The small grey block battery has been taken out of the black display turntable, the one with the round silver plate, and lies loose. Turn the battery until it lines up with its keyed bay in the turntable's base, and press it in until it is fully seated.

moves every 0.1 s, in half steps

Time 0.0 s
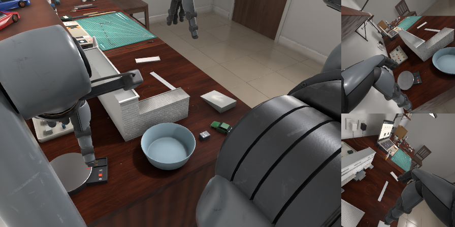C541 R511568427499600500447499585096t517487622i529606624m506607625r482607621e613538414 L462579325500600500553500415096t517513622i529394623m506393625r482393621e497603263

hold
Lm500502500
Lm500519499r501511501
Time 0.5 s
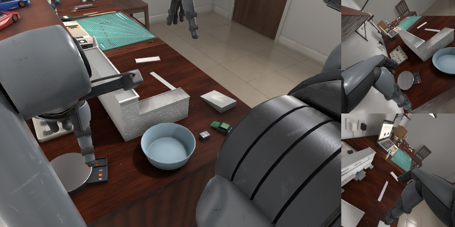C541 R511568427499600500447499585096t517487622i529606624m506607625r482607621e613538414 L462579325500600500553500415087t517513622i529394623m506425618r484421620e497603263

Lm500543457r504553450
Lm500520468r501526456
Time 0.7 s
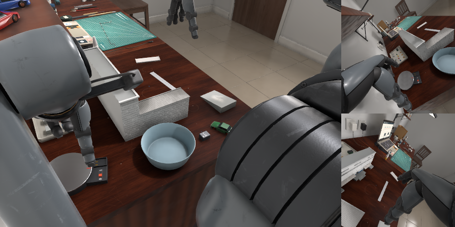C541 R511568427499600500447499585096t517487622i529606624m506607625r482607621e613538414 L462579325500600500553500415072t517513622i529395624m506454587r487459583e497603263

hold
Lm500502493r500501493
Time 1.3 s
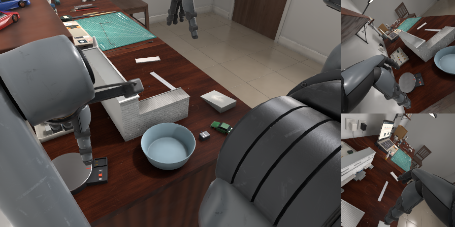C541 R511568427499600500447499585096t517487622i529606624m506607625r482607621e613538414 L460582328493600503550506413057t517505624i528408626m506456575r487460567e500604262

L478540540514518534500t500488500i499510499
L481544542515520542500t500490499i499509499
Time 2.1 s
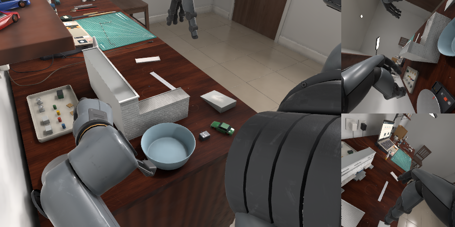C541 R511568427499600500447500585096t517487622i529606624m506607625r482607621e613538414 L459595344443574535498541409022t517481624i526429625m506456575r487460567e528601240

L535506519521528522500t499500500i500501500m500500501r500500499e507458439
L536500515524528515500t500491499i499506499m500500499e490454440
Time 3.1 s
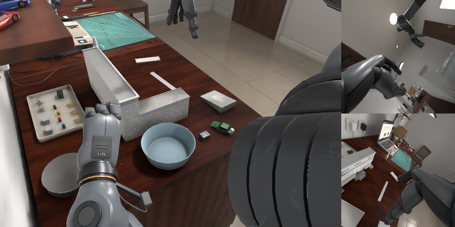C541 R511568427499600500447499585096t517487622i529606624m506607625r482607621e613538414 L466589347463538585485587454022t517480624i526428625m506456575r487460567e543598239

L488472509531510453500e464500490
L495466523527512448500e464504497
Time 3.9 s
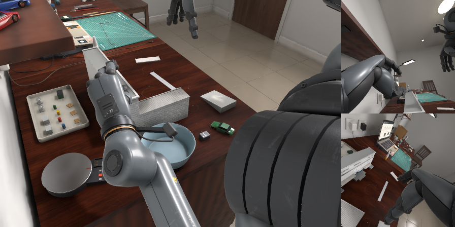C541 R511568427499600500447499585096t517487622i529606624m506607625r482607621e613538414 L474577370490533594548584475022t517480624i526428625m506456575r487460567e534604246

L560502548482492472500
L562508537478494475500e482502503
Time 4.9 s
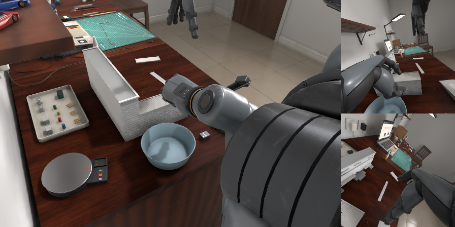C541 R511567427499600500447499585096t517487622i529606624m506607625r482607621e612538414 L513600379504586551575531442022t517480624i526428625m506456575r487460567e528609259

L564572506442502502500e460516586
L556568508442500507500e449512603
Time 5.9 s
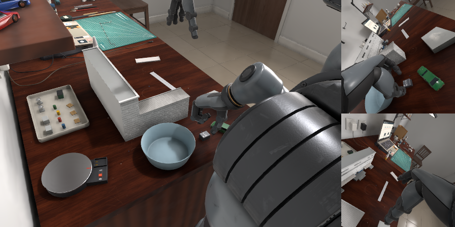C541 R511568427499600500447499585096t517487622i529606624m506607625r482607621e613538414 L529621377490599491575501434022t517480624i526428625m506456575r487460567e523611289

L501500498500500500500
L500500500
hold
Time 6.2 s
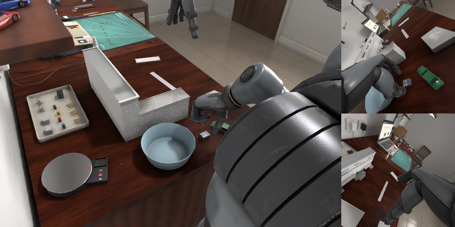C541 R511568427499600500447499585096t517487622i529606624m506607625r482607621e613538414 L529621377490599491575502434022t517480624i526428625m506456575r487460567e523611289

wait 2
L500502500
L502508501500498500500
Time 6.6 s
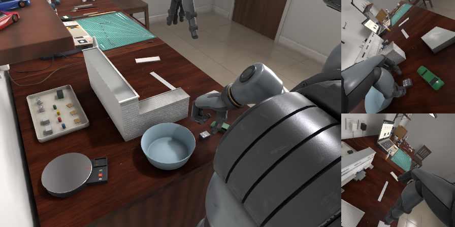C541 R511568427499600500447499585096t517487622i529606624m506607625r482607621e613538414 L529621377490599491575502434022t517480624i526428625m506456575r487460567e523611289

L503510499
L503510499500498500500
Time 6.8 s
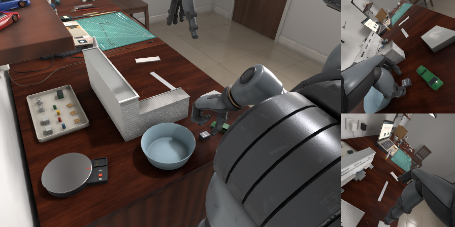C541 R511568427499600500447499585096t517487622i529606624m506607625r482607621e613538414 L529622377490599491576501435022t517480624i526428625m506456575r487460567e523611289

L502512501500498500500
L502512501500498500500
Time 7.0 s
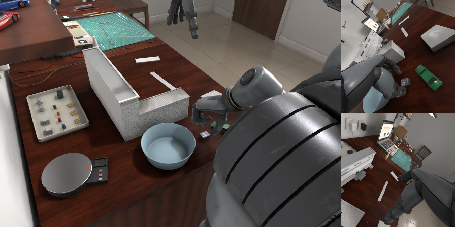C541 R511568427499600500447499585096t517487622i529606624m506607625r482607621e613538414 L530623378490599491576502435022t517480624i526428625m506456575r487460567e524611289

L501510498
L501510498
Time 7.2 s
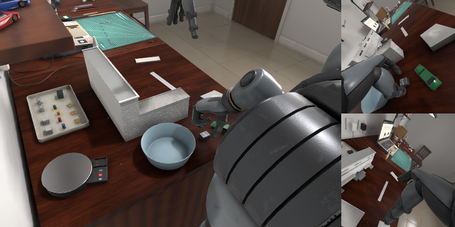C541 R511568427499600500447499585096t517487622i529606624m506607625r482607621e613538414 L530624378490599491576502435022t517480624i526428625m506456575r487460567e524611288

L500512500
L500512500
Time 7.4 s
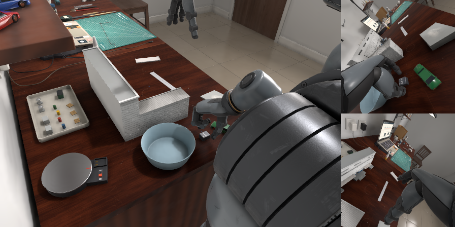C541 R511568427499600500447499585096t517487622i529606624m506607625r482607621e613538414 L530626378490599491576502436022t517480624i526428625m506456575r487460567e524611288

L500512500
L498512499
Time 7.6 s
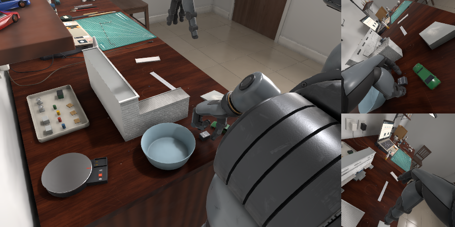C541 R511568427499600500447499585096t517487622i529606624m506607625r482607621e613538414 L530627378490599491576502435022t517480624i526428625m506456575r487460567e524611287

L498510499
L500510500
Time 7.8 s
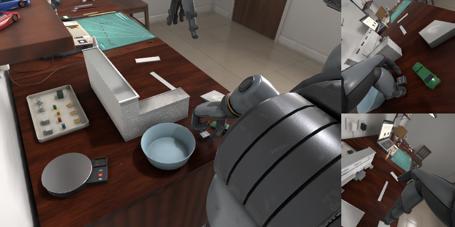C541 R511568427499600500447499585096t517487622i529606624m506607625r482607621e613538414 L530628377490599491576502436022t517480624i526428625m506456575r487460567e523611287

L502510501
L500512500
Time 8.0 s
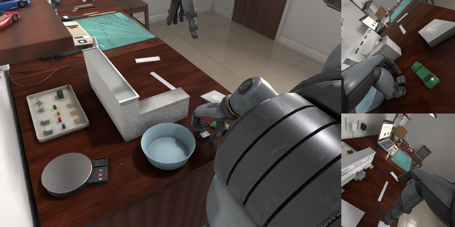C541 R511568427499600500447499585096t517487622i529606624m506607625r482607621e613538414 L530630378490599491576502435022t517480624i526428625m506456575r487460567e524611286

L500512500
L500500500
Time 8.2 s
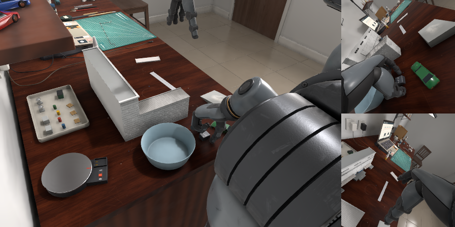C541 R511567427499600500447499585096t517487622i529606624m506607625r482607621e613538414 L530630378490599491576502436022t517480624i526428625m506456575r487460567e523611286

hold
L500500500
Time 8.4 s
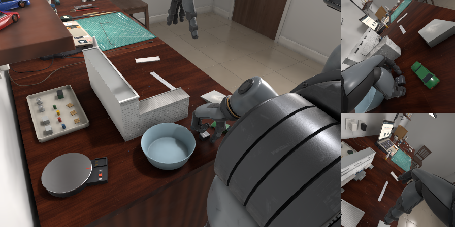C541 R511568427499600500447499585096t517487622i529606624m506607625r482607621e613538414 L530630378490599491576502436022t517480624i526428625m506456575r487460567e524611286

hold
hold
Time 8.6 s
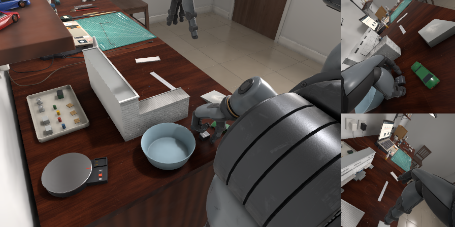C541 R511568427499600500447500585096t517487622i529606624m506607625r482607621e613538414 L530630378490599491576502436022t517480624i526427625m506456575r487460567e524612286

hold
L500498500t500498500i500501500
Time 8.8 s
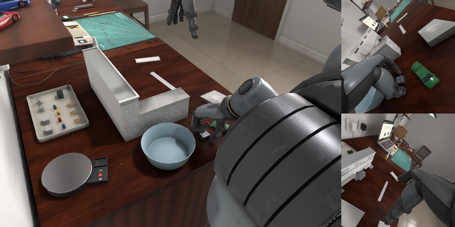C541 R511568427499600500447499585096t517487622i529606624m506607625r482607621e613538414 L530630377490599491576502435022t517480624i526427625m506456575r487460567e524611286

L500496500t501493499i500505499m500500499r500500499
Lt501486497i499513497m500500497r500500497
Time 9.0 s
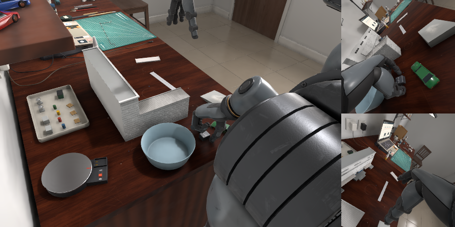C541 R511568427499600500447499585096t517487622i529606624m506607625r482607621e613538414 L530629377490599491576502435017t517476623i526430624m506456575r487460566e524611286

Lt502478494i499520494
Lt499499501i500500501m500500501r500500501
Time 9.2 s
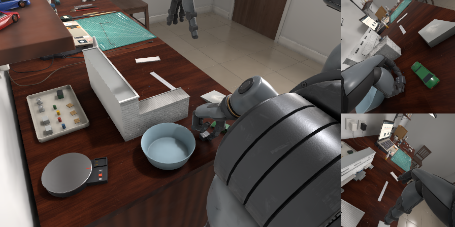C541 R511568427499600500447499585096t517487622i529606624m506607625r482607621e613538414 L530629377490599491576502435007t517469622i525437623m506456573r487460564e524611286

Lt500501501i500499501m500500502
Lt501493498i499508498m500500499r500499500
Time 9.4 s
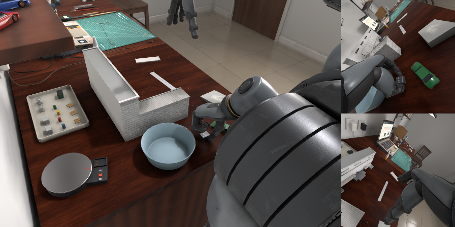C541 R511568427499600500447499585096t517487622i529606624m506607625r482607621e613538414 L530629377490599491576502435010t517471623i525435624m506456574r487460566e524611286

Lt502479493i498521492m500500497r500500497
Lt502478493i498521492
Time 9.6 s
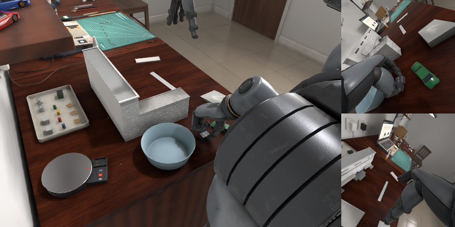C541 R511568427499600500447499585096t517487622i529606624m506607625r482607621e613538414 L530629378490599491576502435006t516469622i525437624m506456572r487459564e524611286

L500498500m500500497r500500497
L500494500t505480493m500500497r500500497
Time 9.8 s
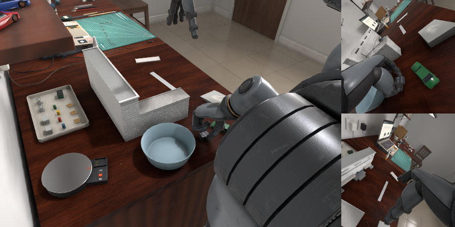C541 R511568427499600500447499585096t517487622i529606624m506607625r482607621e613538414 L530629377490599491576502435005t514468622i525437624m506456570r487460562e524611286

L500486500i498520492m500500497
L500478500m500500497r500500497
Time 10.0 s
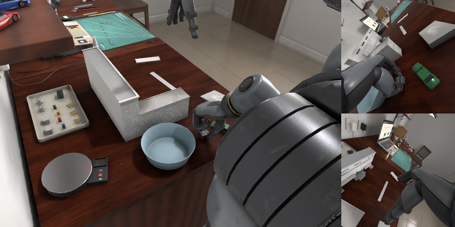C541 R511568427499600500447499585096t517487622i529606624m506607625r482607621e613538414 L530627378490599491576502436005t514468622i525437624m506456569r487460561e524611287

L500474500
L498476499i498521492m500500497r500499497
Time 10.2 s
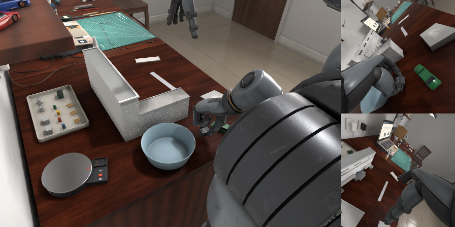C541 R511568427499600500447499585096t517487622i529606624m506607625r482607621e613538414 L530624378490599491576502435005t515468622i525437624m506456567r487459559e524611288

L500478500
L500486500m500500497
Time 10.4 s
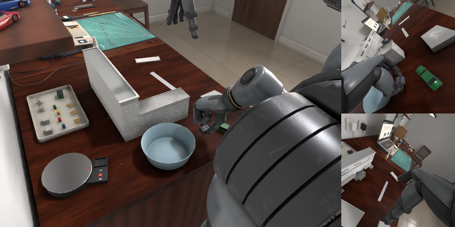C541 R511568427499600500447499585096t517487622i529606624m506607625r482607621e613538414 L530622378490599491576502436005t514468622i525437624m506456565r487459557e524611289

L500492500t506481493m500499498r500499499
hold
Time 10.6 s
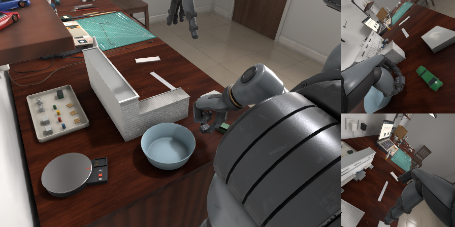C541 R511568427499600500447499585096t517487622i529606624m506607625r482607621e613538414 L530622378490599491576501436005t515468622i525437624m506455564r487458557e525611289

hold
hold
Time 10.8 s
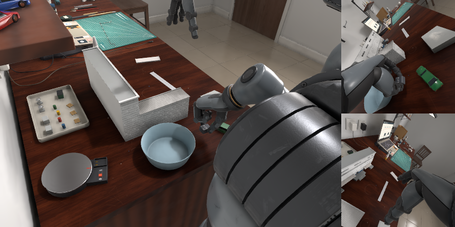C541 R511568427499600500447499585096t517487622i529606624m506607625r482607621e613538414 L530622378490599491576501436006t515468622i525437624m506455564r487458557e525611289

L491484495500504493500
L478466489499510486500
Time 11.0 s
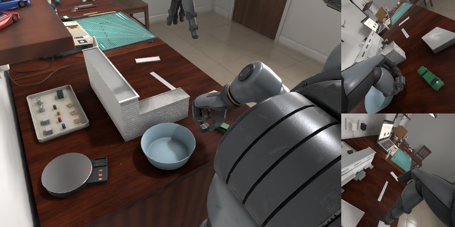C541 R511568427499600500447499585096t517487622i529606624m506607625r482607621e613538414 L528619377494599491575499434006t515468622i525437624m506455564r487458557e525611289

L459460482498516473500
L443462475494518464500
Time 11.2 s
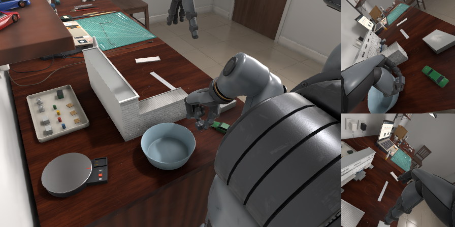C541 R511568427499600500447499585096t517487622i529606624m506607625r482607621e613538414 L524615375505599490570489429006t515468622i525437624m506455564r487458557e524611288

L425468466494518468500e474500482
L413476459497516477500e462498474
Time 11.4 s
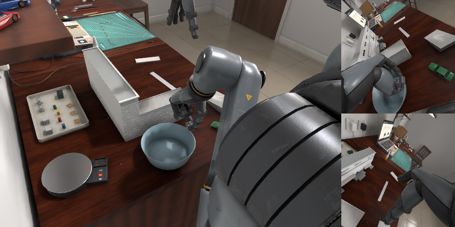C541 R511568427499600500447499585096t517487622i529606624m506607625r482607621e613538414 L515612370515598487563480425006t515468622i525437624m506455564r487458557e522611286

L405486456501512491500
L404496454501508503500t506480493i498521491r500499500
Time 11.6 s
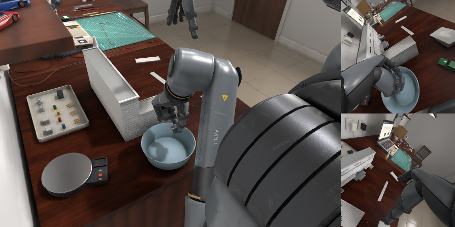C541 R511568427499600500447499585096t517487622i529606624m506607625r482607621e613538414 L505611365517598487560479422006t515468622i525437624m506455564r487458557e518611282

L407504453502504513500
L407508453505502519500
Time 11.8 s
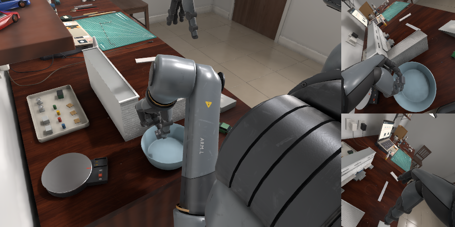C541 R511568427499600500447499585096t517487622i529606624m506607625r482607621e613538414 L495611360512599488560483421006t516468622i525437624m506455564r486457557e515611276

L406510455505502522500
L405512456505500522500
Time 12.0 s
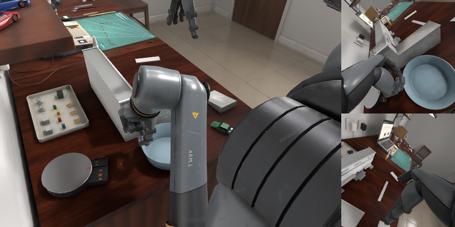C541 R511568427499600500447499585096t517487622i529606624m506607625r482607621e613538414 L484613355503599490560490421006t516468622i525437624m506455564r486457557e513609268

L406516459505500522500
L409520466506502520500
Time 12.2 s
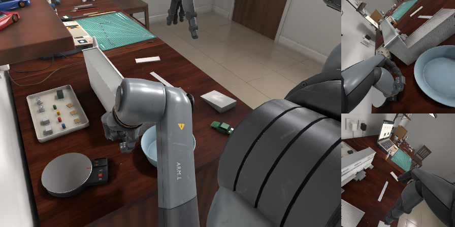C541 R511568427499600500447499585096t517487622i529606624m506607625r482607621e613538414 L473615351496600492560496420006t516468622i525437624m506455564r486457557e512608261

L420522477506504518500
L435522491504504512500
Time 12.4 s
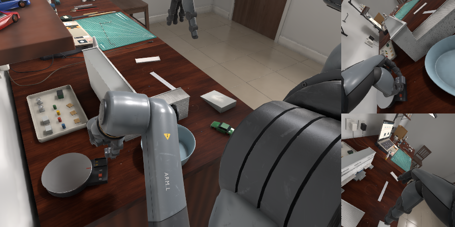C541 R511568427499600500447499585096t517487622i529606624m506607625r482607621e613538414 L465617349490599494559501419006t516468622i525437624m506455564r486457557e511606256

L455520501502502508500
L474514505
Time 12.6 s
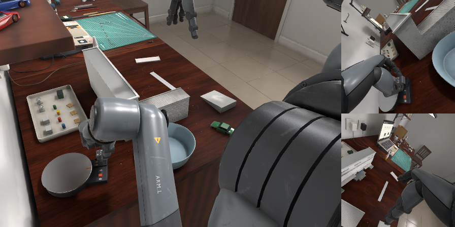C541 R511568427499600500447499585096t517487622i529606624m506607625r482607621e613538414 L460619349488599494558502419006t516468622i525437624m506455564r486457557e510605255

L488508504
L495504504t507480493
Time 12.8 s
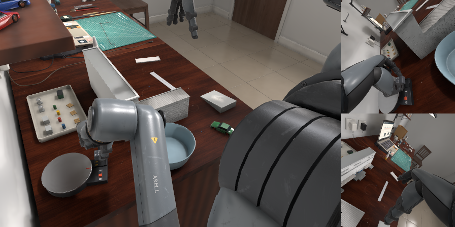C541 R511568427499600500447499585096t517487622i529606624m506607625r482607621e613538414 L459620349487599494558502419006t516468622i525437624m506455564r486457557e510605255

hold
L500500500
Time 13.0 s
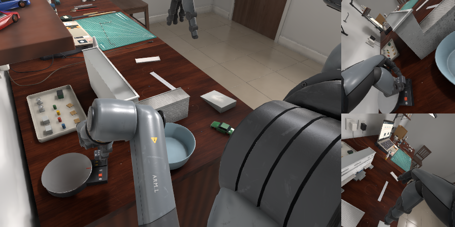C541 R511568427499600500447499585096t517487622i529606624m506607625r482607621e613538414 L459620350487599494558503419006t517469622i525437624m506455564r486457557e510605256

hold
hold
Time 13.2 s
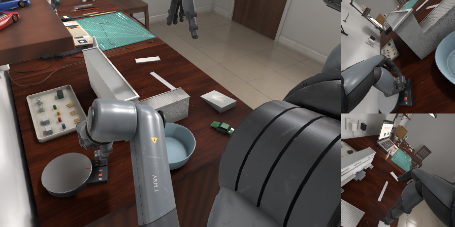C541 R511568427499600500447499585096t517487622i529606624m506607625r482607621e613538414 L459620350487599494558503419006t518469623i525437624m506455564r486457557e510605256

hold
L501502498500504500500
